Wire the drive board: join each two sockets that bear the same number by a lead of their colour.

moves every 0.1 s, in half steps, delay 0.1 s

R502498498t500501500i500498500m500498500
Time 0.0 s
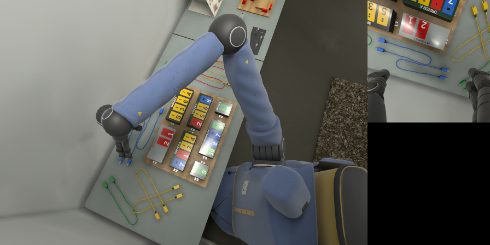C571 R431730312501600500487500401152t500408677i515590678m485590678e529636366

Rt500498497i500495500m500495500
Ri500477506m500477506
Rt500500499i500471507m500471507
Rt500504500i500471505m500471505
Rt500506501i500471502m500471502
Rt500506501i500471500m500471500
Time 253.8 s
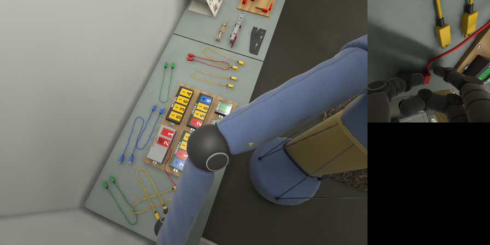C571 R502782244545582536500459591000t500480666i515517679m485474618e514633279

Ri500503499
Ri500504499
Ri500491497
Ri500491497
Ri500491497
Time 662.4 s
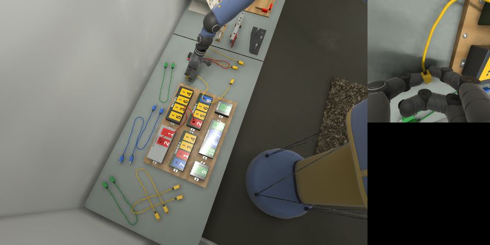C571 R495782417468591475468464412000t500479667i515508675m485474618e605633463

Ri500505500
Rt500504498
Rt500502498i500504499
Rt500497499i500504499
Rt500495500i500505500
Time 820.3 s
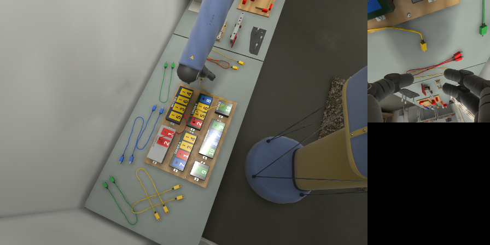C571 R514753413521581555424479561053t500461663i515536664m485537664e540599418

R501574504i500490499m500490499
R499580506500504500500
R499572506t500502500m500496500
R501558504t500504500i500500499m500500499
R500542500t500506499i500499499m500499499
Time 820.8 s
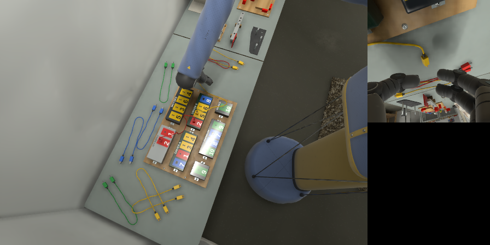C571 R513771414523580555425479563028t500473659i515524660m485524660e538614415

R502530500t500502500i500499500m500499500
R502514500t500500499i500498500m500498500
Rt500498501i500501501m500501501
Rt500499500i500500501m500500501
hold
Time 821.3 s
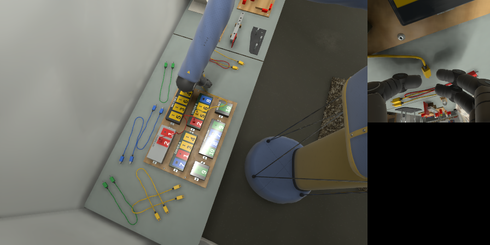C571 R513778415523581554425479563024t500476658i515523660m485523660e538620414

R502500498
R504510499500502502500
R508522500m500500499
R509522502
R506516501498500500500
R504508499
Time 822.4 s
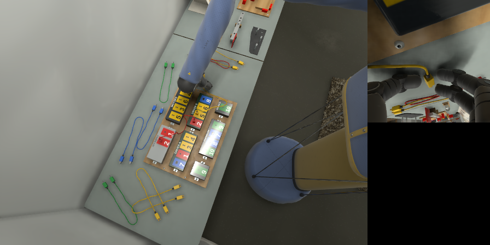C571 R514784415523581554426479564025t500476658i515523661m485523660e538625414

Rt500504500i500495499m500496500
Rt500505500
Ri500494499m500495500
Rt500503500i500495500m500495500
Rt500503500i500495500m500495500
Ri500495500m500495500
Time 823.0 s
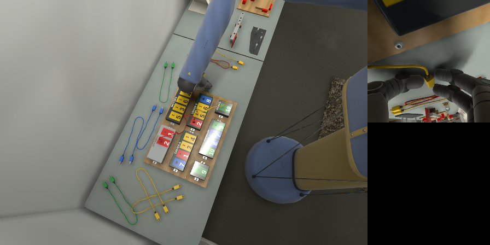C571 R514784415523581553426478564015t500480658i515518660m485518660e539625414

Rt500498500i500495500m500501500
Ri500495500
Ri500495500
hold
Ri500495500
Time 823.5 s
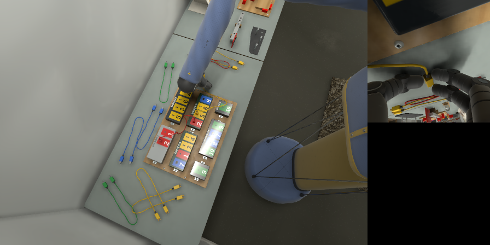C571 R514784416522581554426478564013t500479658i515513660m485517660e539625414

hold
Ri500495500
Rt500501500i500499500
R504502497t500504498i500499499m500498499
Rt500507497i500497498m500495498
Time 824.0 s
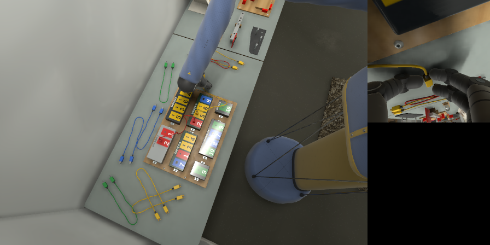C571 R514784416522582553426478564012t500479658i515510659m485517660e539624414

Rt500509496i500495498m500494497
Rt500508497i500494498m500495498
Ri500493498
Rm500499501
Rt500508496m500499501
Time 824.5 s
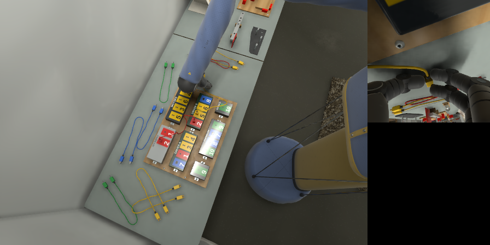C571 R514784415522581553426478564008t500482658i515511659m485513657e539625414

R502500500i500492497
R502498500
R502492500
R502486500i500491496
R502482500t500507496m500499501
R504484497t500506497m500500501
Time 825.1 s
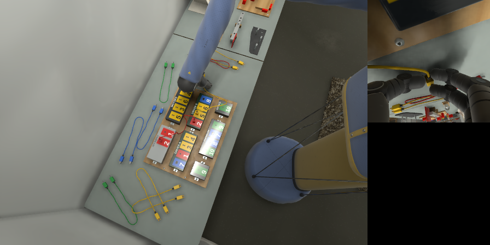C571 R514783416523581553426478564007t500483658i515512661m485512658e539624415

hold
R502496498t500504498i500492496m500499499
Rt500505498m500497498
hold
hold
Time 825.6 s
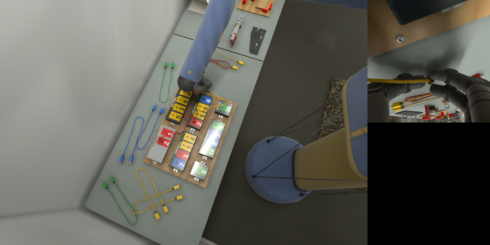C571 R515782416523581554426478564006t500483658i515511661m485513659e539622415

R502496498500512500500
R504496497500524500500
R504498497500530500500
R502500498500530500500
R504502497500530500500t500506497i500493497
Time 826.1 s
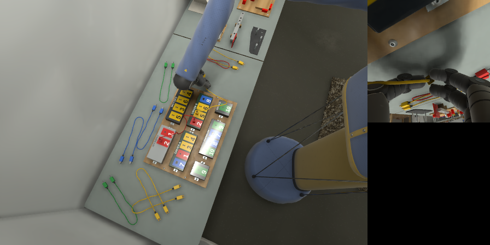C571 R515782415531581549438479575005t500483659i515510661m485512658e539625416

R503504495500526500500
R504506497500516500500
R502506500
R502506498t500507496m500498501
R502506498t500508495i500493496m500497500
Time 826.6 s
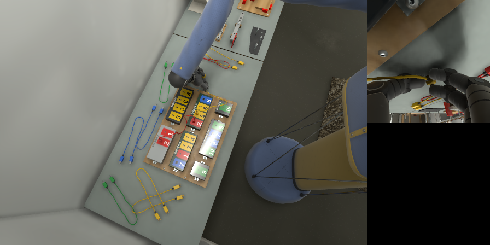C571 R515783415538581544450479584005t500483660i515509661m485511657e540629417

Rt500509495i500492496
Rt500510494
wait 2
Rt500505497i500496498m500499500
Rt500499500i500499500m500499500
Rt500498500i500502500m500502500
Rt500497500i500503500m500503500
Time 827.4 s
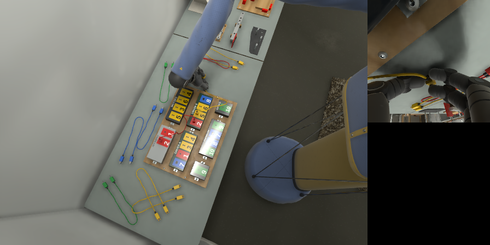C571 R515784415538581544450478584005t500482660i515509661m485510656e540629417

Rt500496500i500505501m500505501
Rt500493500i500513501m500509502
Rt500493499i500519501m500512503
Rt500494500i500519500
Rt500495500i500509500
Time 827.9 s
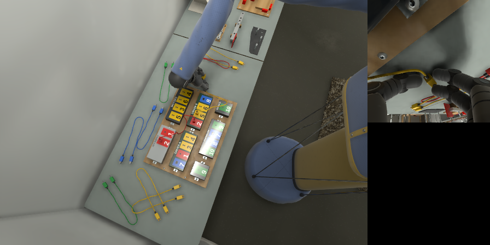C571 R515784415538582544450479584020t500476659i515519660m485518658e540630417

Rt500497500i500500499
Ri500496500
Rt500498500m500501501
hold
Rt500499500
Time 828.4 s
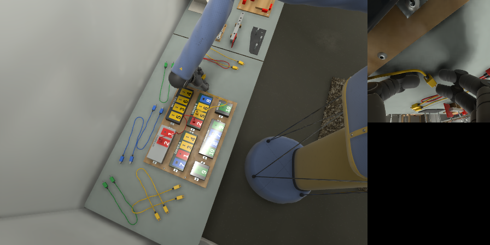C571 R515784415538581544450479584030t500473658i515526660m485524660e540630417

hold
Rt500500501
hold
R502492498502496500500
R502484498502488500500t500500501
R502476498500480500500t500501500
R502472500500472502500
R502472500500468502500
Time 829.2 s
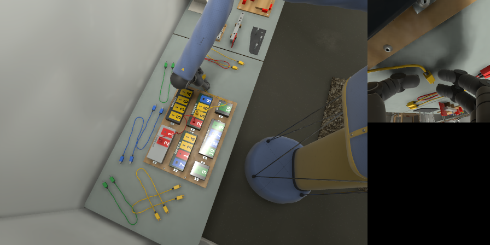C571 R515781415534581547441479578030t500473659i515525660m485525660e540627417

R502480498500466500500
R500486498500474500500e491484486
R502494498502488500500
R502496498
R502498500500500500500
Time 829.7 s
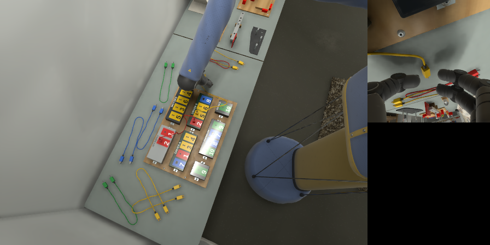C571 R515778415523581554426478564029t500473659i515525660m485525660e539619415

R502496500
R504500499500490500500t500501500i500499500m500499500
R506508499500474500500t500504498i500497499m500497499
R508512498500472498500t500501499i500499499m500499499e503514505
R506504499500484500500t500504498i500497499m500497499e504516509
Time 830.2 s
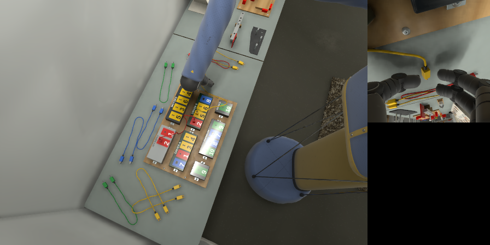C571 R515780416517581556420479555026t500475658i515524660m485523660e538619415

R502500500t500500501i500500501m500499500
Rt500503499i500498499m500497499
Rt500498501i500501501m500501501
R502500498502500500500t500500501i500500501m500501501
R502504498t500499501i500500501m500501501
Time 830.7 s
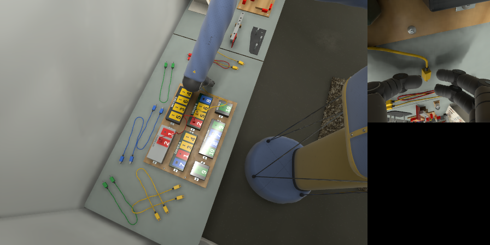C571 R515780416514581556417478552023t500476658i515523659m485522659e539620416

R502510500
R504512501
R504512501
R504508499
R502504498
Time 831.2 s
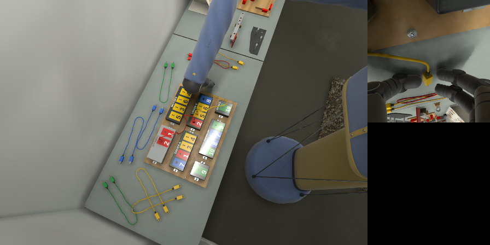C571 R515784417515581557417478552024t500476658i515523660m485522660e539623415

R501502496
hold
R502500498
hold
Rt500499501
hold
Rt500505501i500495500m500495500
hold
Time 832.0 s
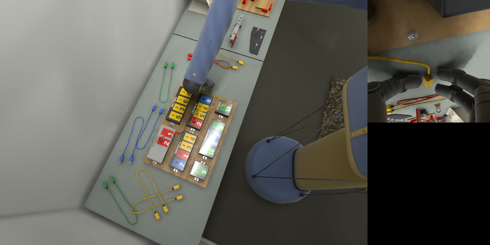C571 R515784416515581557417479552023t500476658i515523660m485522660e539624415

Ri500495500m500495500
Rt500504500i500495500m500495500
Ri500495500m500495500
Rt500503500i500495500m500495500
Rt500499499i500495500m500500499
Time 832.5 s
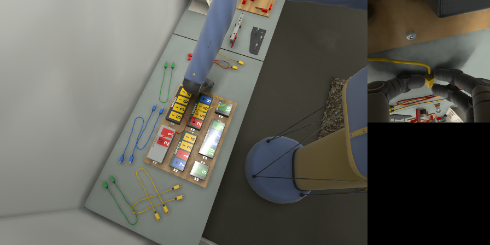C571 R515784417514581557417478552013t500482660i515518660m485516660e539624415

Ri500495500
Rt500502498i500499499m500498499
Rt500505498i500497499m500496499
Rt500505498
Rt500503499i500498500m500498500
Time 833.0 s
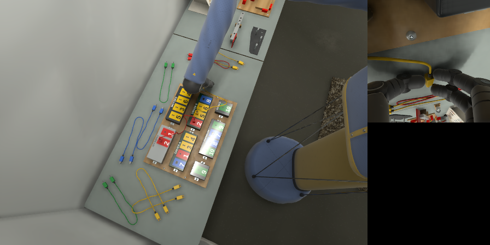C571 R515784417514581557417478552009t500483658i515516659m485514659e539624415

Rt500502499i500498500m500499500
Rt500502499i500497499m500499500
Rm500498500
R504498497t500503499i500496499
R504494497i500495499m500498500
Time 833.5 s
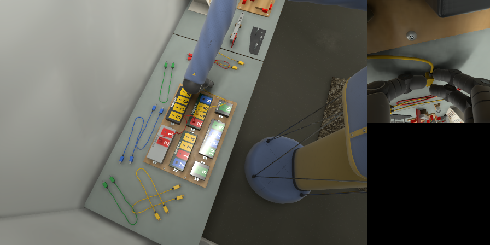C571 R515784416514581557417478552006t500485657i515516659m485512659e539624415

R502488498t500504498m500498500
R502482498t500505498i500494498m500497499
R502482498t500503499i500496499m500499500
Rt500502499
Rm500501501
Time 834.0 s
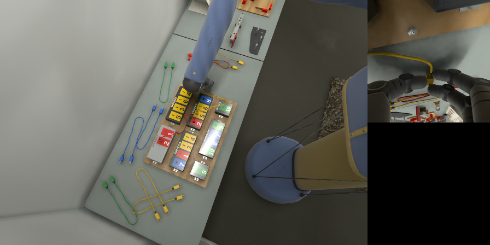C571 R515782416514581557417478552004t500486658i515516660m485509658e539622416

Rt500503499i500495498m500500501
hold
Rt500504498i500494497m500498499
Rt500505497i500493496
Rm500498498
Ri500492496m500498499
hold
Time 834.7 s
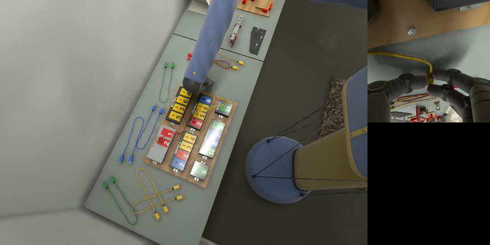C571 R515782416515581557417478552003t500486658i515516661m485507658e539622416

hold
Rt500507496i500491495m500498499
Rt500508496i500490495
hold
Ri500489495m500499500
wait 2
R502486498
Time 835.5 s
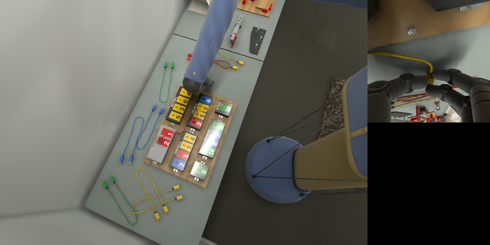C571 R515782416515581557417478552001t500487658i515516661m485505657e539622416

R502476498
R502468498
R502466498
R502462498t500508496i500488494m500499500
R502466498
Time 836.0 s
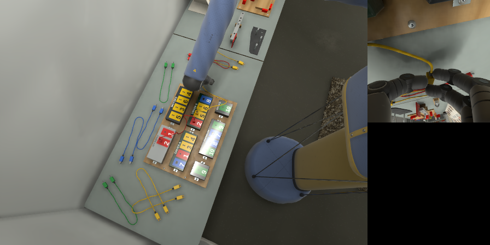C571 R515777416514581557417478552001t500487658i515516661m485505657e539617417

R502478498
hold
R502496498
hold
R502490498i500487493m500499500
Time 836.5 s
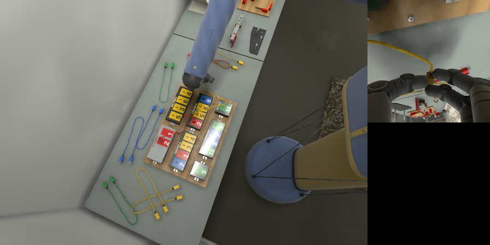C571 R515772416515581557417478552000t500488659i515516662m485504657e540614418

R501462496503504505500
R498428490507508515500
R491408475510516529500
R480406461512524540500t500509495i500486492m500499499
R471424447512528549500t500511493i500484491m500498498
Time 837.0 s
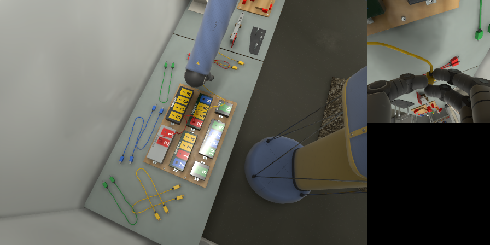C571 R514758413507580560426464557000t500488659i515516661m485503657e540605419

R464444436510528551500t500512492i500483490m500496497
R460466433506526552500t500514491i500481489m500495497
R460480433505526552500t500516490i500480488m500495497e477500439
R462488434501524555500t500517489i500478487m500494497e472490412
R464492436499524555500e474494413
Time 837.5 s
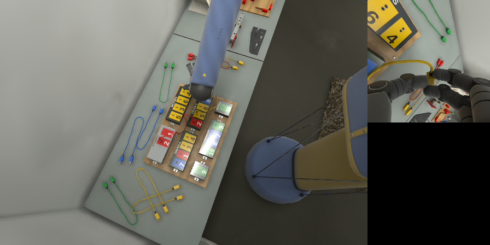C571 R503748398486575564466435568000t500488659i515517662m485501655e537599409

R464496436493522555500t500518488i500477486m500493496e483506436
R464498436491522555500e486522454
R465498438486520554500e487528458
R463498438485520554500e487530458
R462502436483520555500e490522451
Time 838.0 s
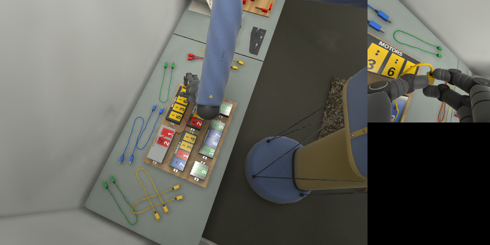C571 R493747381464569563513437576000t500489659i515517662m485500656e532600391

R462500432478518553500t500519487i500478489e488504423
R459504429476516552500e490510429
R455502428474514550500e491526445
R456526425471514549500t500518487i500476487m500493496e493554456
R455538428471512547500e495566456
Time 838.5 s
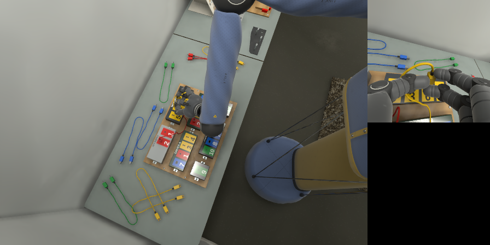C571 R481749363444561556548469582000t500490659i515518664m485501656e530604375

R463550440475510536500
R477556460482506524500e500580492
R492552479e503572504
R499540494
R502520498t500517488i500477487
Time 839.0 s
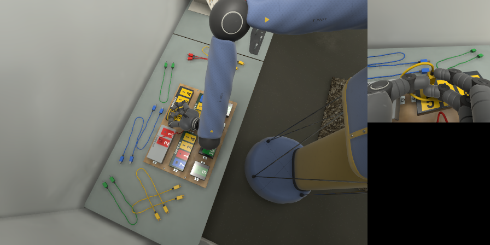C571 R474761352434556551558494581000t500490659i515518664m485501656e530621368

R504508497t500514491i500479489m500496498
Rt500510493i500482491m500498499
Rt500509495i500484492m500499500
Rt500509494
R500502498500504502500
